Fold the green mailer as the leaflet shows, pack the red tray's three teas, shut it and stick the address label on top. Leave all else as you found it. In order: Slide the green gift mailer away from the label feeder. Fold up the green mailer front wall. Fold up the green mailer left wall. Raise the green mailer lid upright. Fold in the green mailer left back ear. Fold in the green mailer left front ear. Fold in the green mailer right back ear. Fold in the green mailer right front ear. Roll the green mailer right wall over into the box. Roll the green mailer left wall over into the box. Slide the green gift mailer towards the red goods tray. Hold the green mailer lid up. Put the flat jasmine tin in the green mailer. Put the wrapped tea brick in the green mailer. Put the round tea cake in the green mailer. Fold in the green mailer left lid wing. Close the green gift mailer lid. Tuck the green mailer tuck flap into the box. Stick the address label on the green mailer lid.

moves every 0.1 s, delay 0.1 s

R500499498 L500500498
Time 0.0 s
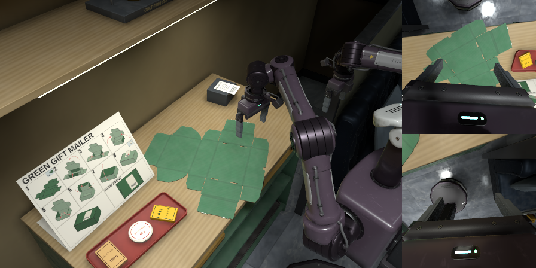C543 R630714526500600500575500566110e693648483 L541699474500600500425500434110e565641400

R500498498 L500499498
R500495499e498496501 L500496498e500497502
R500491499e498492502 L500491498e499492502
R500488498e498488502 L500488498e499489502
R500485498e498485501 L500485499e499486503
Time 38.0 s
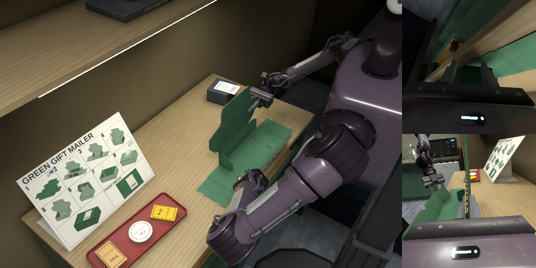C543 R545728533440512421421500561002e632658541 L542762466508582557401500514050e513677358

L505492517500526500500
L510492515500527500500
L515493514501524499500
R500500497501500499500 L519494514501520499500
L517495511501513500460
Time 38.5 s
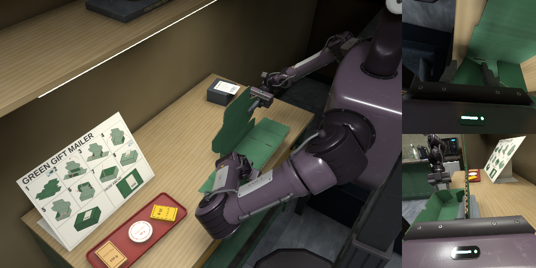C543 R545728534440513421420499560003e632657541 L546760473531582548416500554051e508674373

L510496505501505500460
L503498500500501500460
hold
L501500500500500500465
L501500500
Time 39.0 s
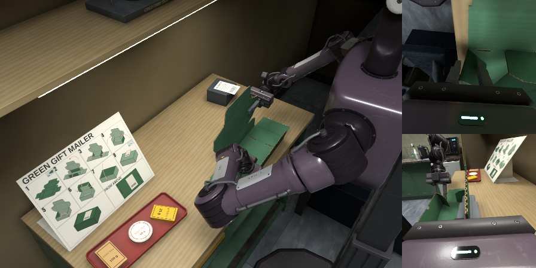C543 R545728533441513421420500560002e632657541 L549758475534582546420500560020e508674376

hold
hold
hold
hold
L501500499501500500534
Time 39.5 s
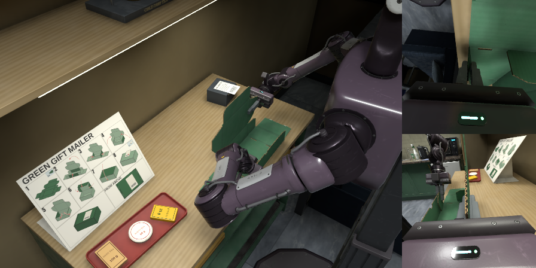C543 R545728533440513421420500560002e632657541 L549758475534582546420500560006e508674375

hold
hold
hold
hold
L500499499
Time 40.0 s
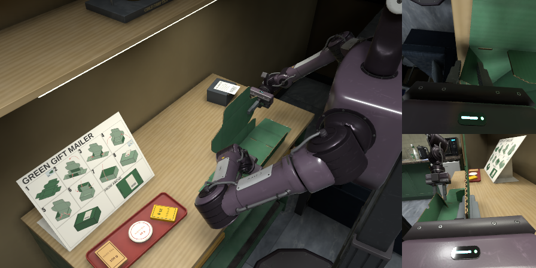C543 R545728533440513421420500560002e632657541 L549759476534582546420499560041e509674375

L497495494500500500497
L490487486e492489489
L485482479500501500500
L485481478499502502500
L488483483499507507512
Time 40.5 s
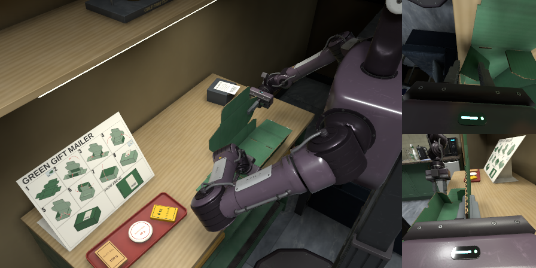C543 R545728533440513421420500561002e632657541 L545753469534582546421499561038e505668368

L492488491498515513500
L496492497497520518500
L498495501497521519500
L498496503497522520500
L498496504496523522500e496485539
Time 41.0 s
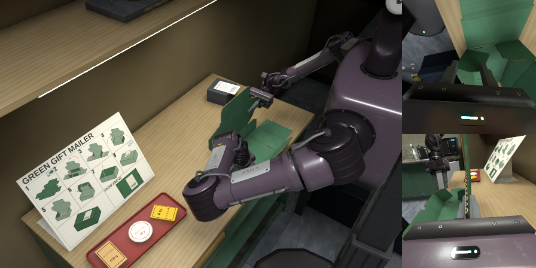C543 R545729533440513421420500560002e632657541 L541748467521592533447482583050e501661378

L498495505496525524500e499484543
L498495506496526525500e502484543
L498495506496526524500e506485543
L497495507496526524500
L497494507497526525500
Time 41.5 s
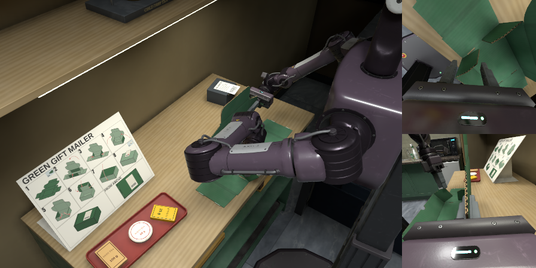C543 R545729533440513421420500560002e632657541 L539746471490597523503477597050e503652401

L498493508497526525500
L499493508496526525500
L498493508496526525500
L499494506497520519500
L500497503499509509500
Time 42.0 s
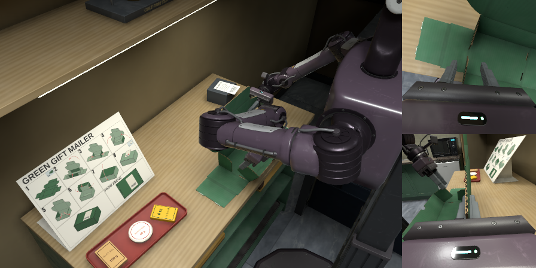C543 R545728533440513421420500560002e632657541 L538742476460586530557497582050e511647419

L500499499500502502500
hold
hold
hold
L503518496500501500490
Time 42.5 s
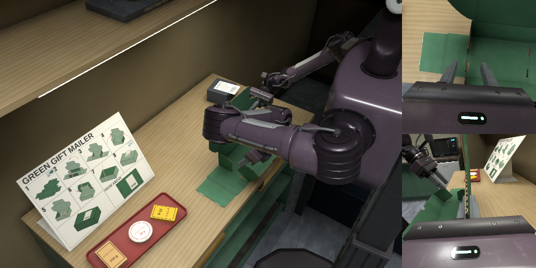C543 R545728533440513421420500560002e632657541 L538742476457585532560500580050e512647420

L504535494
L502537494500502500500e506512502
L500532496
L498526499501501499500e503512497
L495519503e500513493
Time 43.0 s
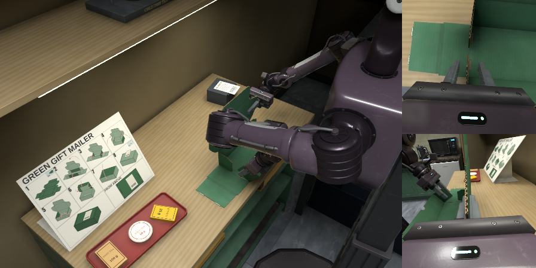C543 R545728533440513421420500560002e632657541 L538759475458585532562501578040e515654419

L491510505e499505496
L490503506e500499500
L490499507
L490497508500500500500
L489498508
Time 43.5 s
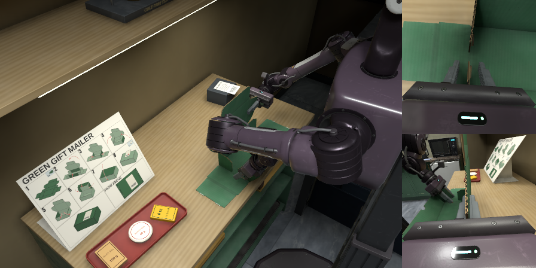C543 R545728533440513421420500560002e632657541 L532763479458585533562500578040e514655419

L489500508
L488501508e499503497
L488502508501500501475e499508494
L492503504
L496503500501499501500
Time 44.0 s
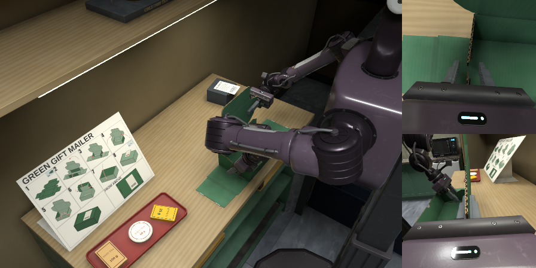C543 R545728533440513421420500560002e632657541 L528762484459585533563500578040e513655417

hold
L500503498
hold
L500503498501500502485
hold
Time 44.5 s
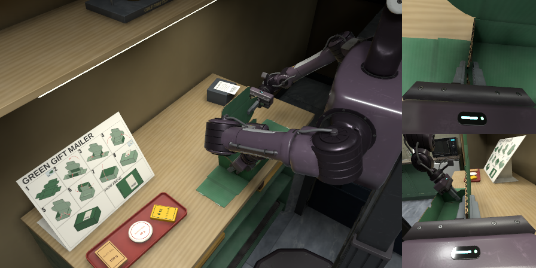C543 R545728533440513421420500560002e632657541 L527762484460585532562500578008e513655417

hold
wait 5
R500500499501500499537
hold
hold
hold
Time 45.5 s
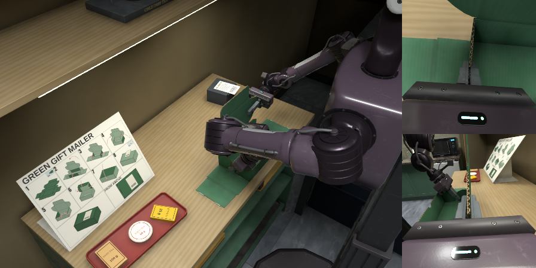C543 R545729533440513421420500561021e632657541 L527762484459585532562500578003e513655417

hold
hold
R507497505
R518495517500501500500
R523497527502501499510
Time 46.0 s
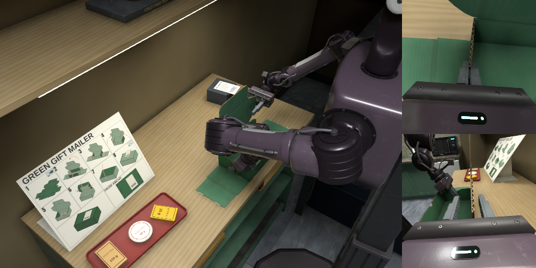C543 R550728539439514422421500561039e634656541 L527762484459585532562500578003e513655417

R519500529506501496500
R509505528511501492500
R500512528516501487500
R495515529519500485500
R495516531521500484500
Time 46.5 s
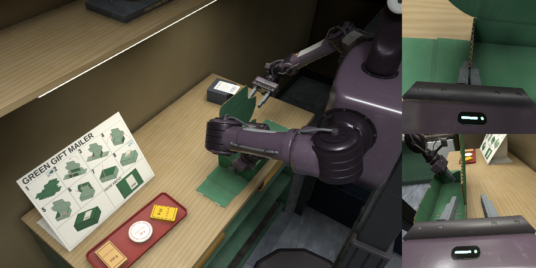C543 R552734556445546431422500562049e628647545 L527762484459585532562500578003e513655417

R494523522517500487510
R491536503508500494500
R488548489502500498500
R487551485
R493542483
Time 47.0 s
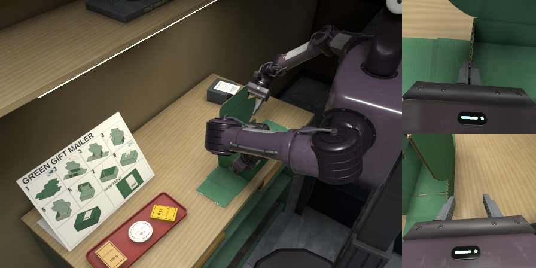C543 R547754557450559436421500562059e614657540 L527762484459585532562500579003e513655417

R504528481
R512514482
R516505481
R515500479
R513498476
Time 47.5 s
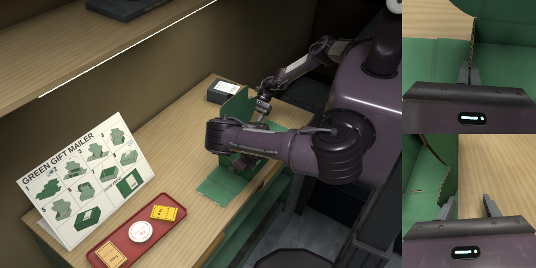C543 R552762548449559437422500562059e618659540 L527762484460585533563500578003e513655417

R508498474499500500500
R502499474498500501500e502496501
R496499475498499502491
R489499477497499503500
R485499482496500503500
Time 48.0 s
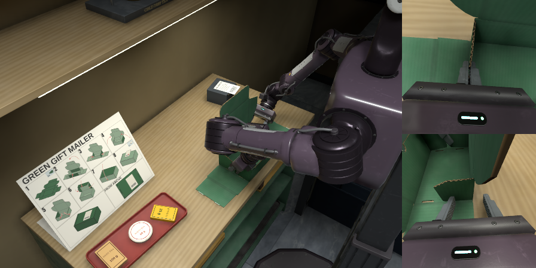C543 R551762534448554434421500562059e621656542 L527762484459585532562500579003e513655417

R482499489497500502500
R485498493498500502460
R493499497499501501460
R498499498500501500471
R500499499500500500500
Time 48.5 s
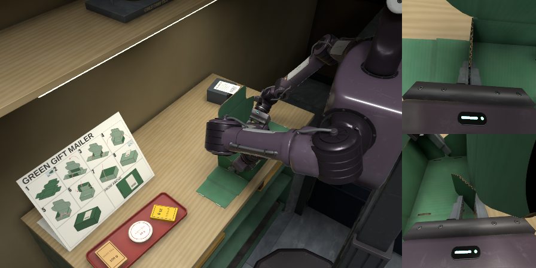C543 R546762532446551433422500562009e619659540 L527762484460585533562499578003e513655417

R501500496500499500497
R500499496
R500499496500500500533
hold
hold
R499499496501500500500
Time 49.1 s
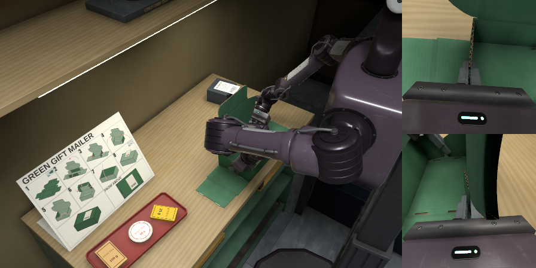C543 R546762532447551432422500562007e618660540 L527762484460585533563500578003e513655417

hold
hold
L500503499
hold
R505496504502500499500
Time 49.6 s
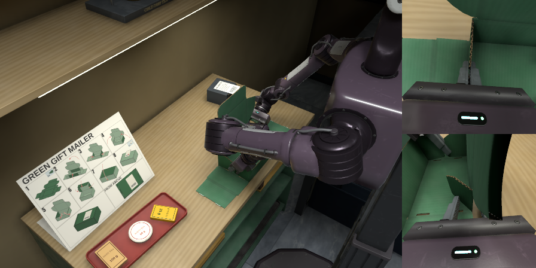C543 R546762532447551433421500562040e618660540 L527762484459585533562500578003e513655417

R513491514504500497500
R520487520505501496510
R524486517505501496500
R530484506505503496500
R539480489505507496500e550470505
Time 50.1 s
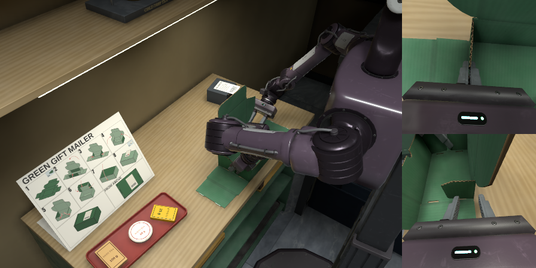C543 R557755539449560439423500564050e627647545 L527762484459585532562500578003e513655417

R546477477505508495500e566473497
R548475474505508495500e566474488
R546478473505509494500
R544483471505512493500
R540489469505516492500 L500503499501500501500
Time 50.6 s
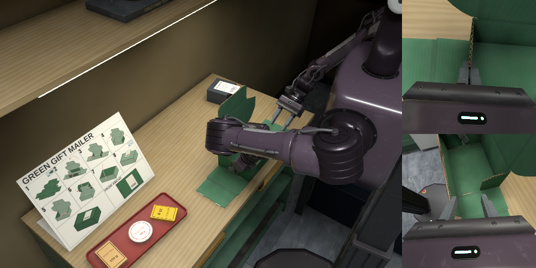C543 R583744525445571456437500578050e663632536 L527762484459585532562500578003e513655417

R536497465506520490500
R526511470506518491500
R514529481504512494500e487504510
R504541492502506497500e467519525
R497545500e461528524
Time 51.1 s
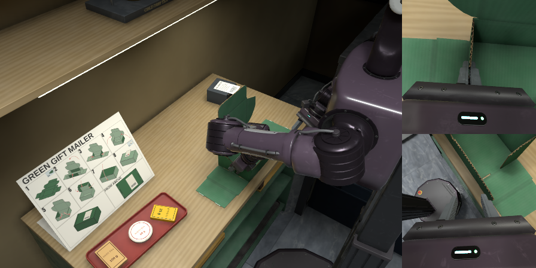C543 R594757513447582478461500592050e666630535 L527762484459585532562500578003e513655417

R490534505e468526515
R483513510500498500500e482514508
R481500510500495499500e490505504
R479496509500492500500e492504503
R478494504500488500500
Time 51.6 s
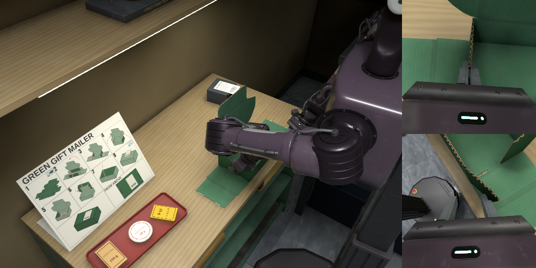C543 R586763518449582473454500589050e656638540 L527762484459585532562500579003e513655417

R478493497501484500500
R480492490501481500500
R484492484500479500500
R488492480500481500500
R491494477500486500500
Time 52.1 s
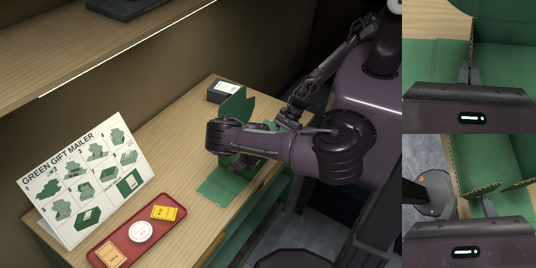C543 R576759513461582458427500568050e648640542 L527762484459585532562500578003e513655417

R494496481500491500460
R497498490500496501460
R499499497500499501460
hold
hold
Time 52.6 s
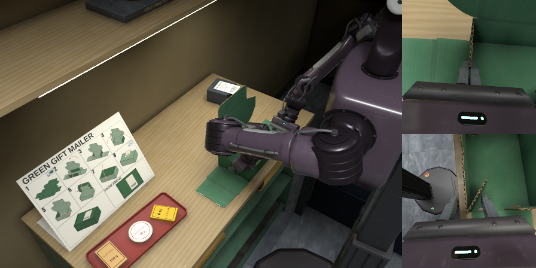C543 R574758508464582455422499562042e646641543 L527762484459585532562500578003e513655417

R501500499500500499464
hold
L500503498
hold
hold
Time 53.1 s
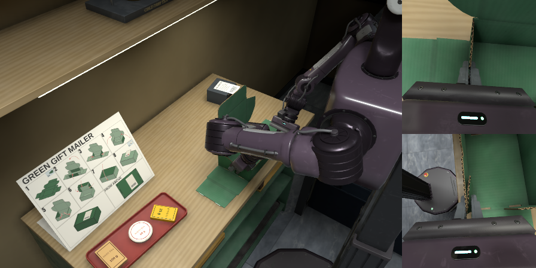C543 R574758508463582456422499563009e646641543 L527762484459586532562500579003e513655417

R501499498499499499531
hold
hold
hold
hold
hold
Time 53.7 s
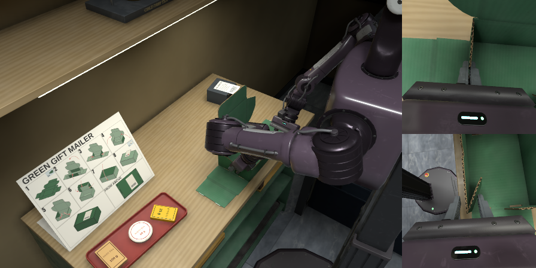C543 R574758508464582455422500562040e646641543 L527762484459585532562500578003e513655417

R504495503
R511487512
R515482519
R516481520501498501500
R514484520504493504460
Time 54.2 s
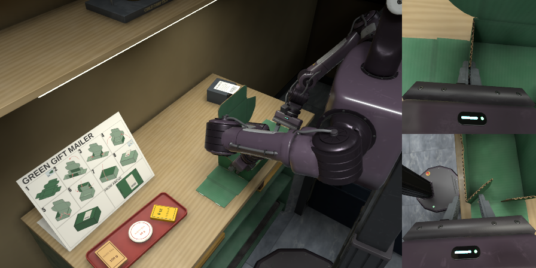C543 R579753514464582455421500562040e654636541 L527762484459586532562500578003e513655417

R508488519507487508500
R504492518511481511500
R502495518514475514500
R500496518515472516500
R500496518515472516500
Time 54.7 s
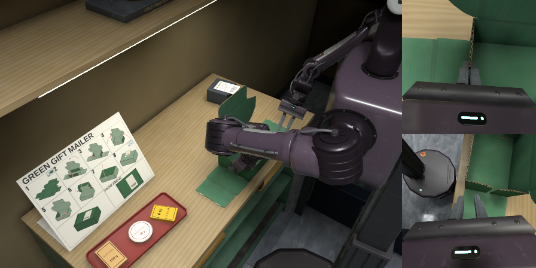C543 R583748525463583458408473529007e659633539 L527762484459586532562500578003e513655417

R500496517516471516500
R500497517516471517500
R499497517516472517500 L500503498502500501500
R500497517515472516500 L500503497503500500500
R500497517513475515500 L500503497504500499500
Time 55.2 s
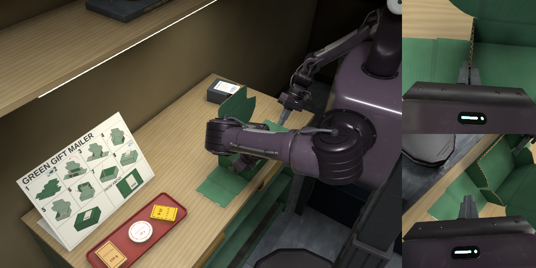C543 R583746536458582461423446467000e659633538 L527762484460585533562499578003e512655416

R500498516510479513500 L500503497504500499500
R503501523505482512500 L500503497504500499500
R508507536497485512500e472511511 L500503497504500499500
R511512541492489509500 L500503497503500500500
R511515535490494506500 L500503498503500500500
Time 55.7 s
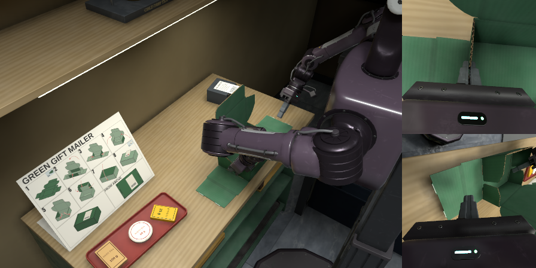C543 R585748551454574452455433440000e649638543 L527762484463585537562492578003e510653414

R513519526489499503500 L500503497503500500500
R512514518491500502500 L500503497503500500500
R507506507
hold
hold
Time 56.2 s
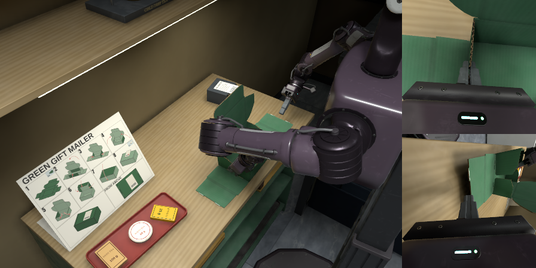C543 R590755562452564440461423449000e637649543 L527762484465585539561490578003e509653413

hold
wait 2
R500498499
hold
hold
R499514498
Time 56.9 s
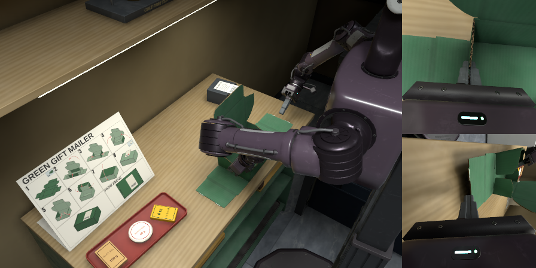C543 R590755562452564440461423449000e637648543 L527762484465585539561490578003e509653413

R498527498
R495523492499500500500
R492512488
R490505485
R489498483501500500500
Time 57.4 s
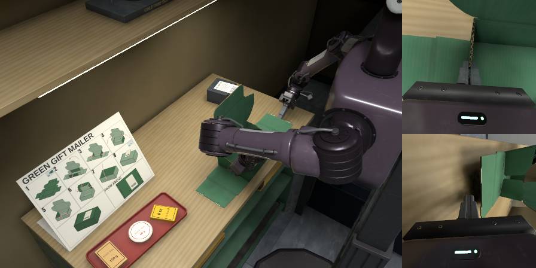C543 R587764559452564439461423450000e633657541 L527762484465585539561490578003e509653413

R490485485506500504500 L501503498500500502500
R492473488510500508540 L501503498498500504500
R492469487512501509540 L501503498497500504500
R490472485513501508540 L501503498498500504500
R489475484513501506540 L500503497498499504500
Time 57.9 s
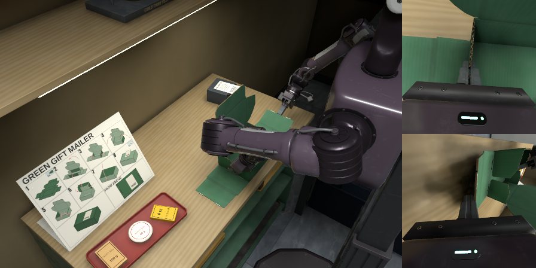C543 R582754552445567451468428438000e650641542 L527762484462585536562495578003e511654415

R488477484514502505540 L500503497497499504500
R488479483514503504540
R488482482513503503535
R488484482512503500500
R487486482511504497500
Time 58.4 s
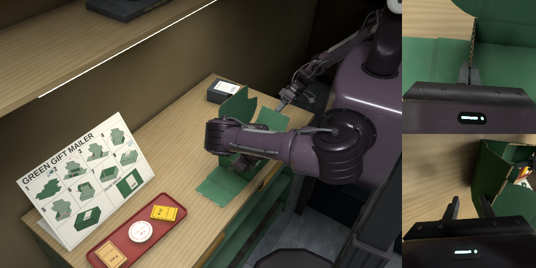C543 R575743544439574472469444423054e662631537 L527762484460585533562500578003e512655416

R486489481511505495500
R486492480511506494500
R486495480510506493500
R485498480509505493500
R485502479507504495500
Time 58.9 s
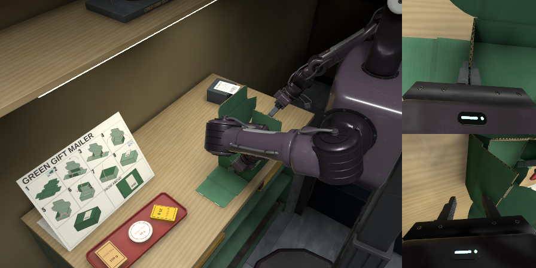C543 R567738533447585496454467417055e662631537 L527762484459585532562500578003e512655416

R485505479506503496500
R487512481505503496500
R488518483505503496500
R491523487505503496500e471518509
R494525491505503496500
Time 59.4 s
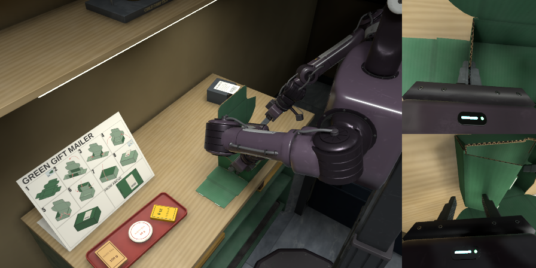C543 R560745525453588508447479418054e649640542 L527762484459585532562500578003e512655416

R496522496506503495500
R497518499506503495500
R497516501505503496500
R498517502505503496500
R498517502506503495500
